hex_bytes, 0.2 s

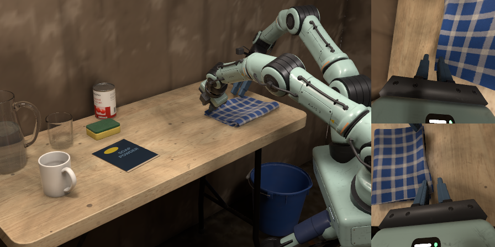R 206 678 1696, -44 77 -47, -73 0 68, 24. L 90 672 1555, -9 74 67, 59 58 -56, 23. Camera 706, 0 43 90, 100 -1 0

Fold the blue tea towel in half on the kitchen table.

7FC801809800800800BFE800800800800800800BF0
